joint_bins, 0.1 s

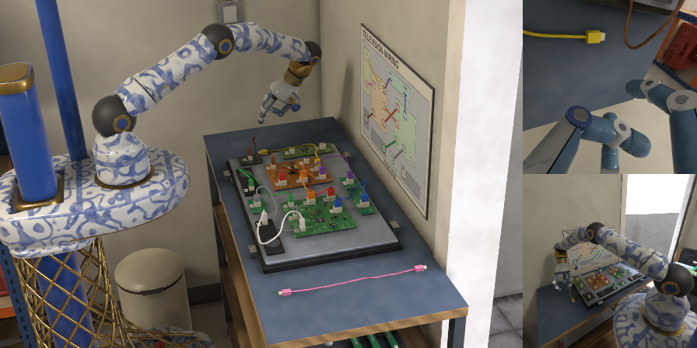R joints -19 62 4 55 18 90 -143, 510 264 105, -52 19 -83, -78 29 55, 38, tips 0 28 103, 23 13 147, -23 13 146. Torso joints 589. Base. Camera 103 -1743 1053, 16 86 -49, 97 -22 -6

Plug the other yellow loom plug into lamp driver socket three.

128 132 127 128 126 127 121 69 128 128 128 128 128 128 128 128 128 128 128 128 128
